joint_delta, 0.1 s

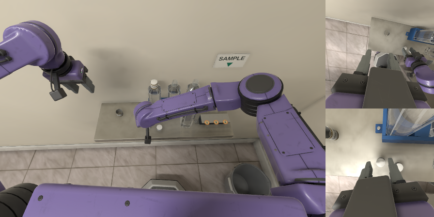R joints 88 2 65 95 -96 -73 107, 434 93 57, 32 10 -94, 30 -95 0, 44. L joints 117 78 78 127 -51 -110 89, 432 295 302, 21 1 -98, 9 -100 0, 44. Torso joints 783. Base. Head 3 59. Camera 118 4 704, 52 3 -85, 5 -100 0

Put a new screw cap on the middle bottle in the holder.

R492499495495490506500500 B500500500 E500500
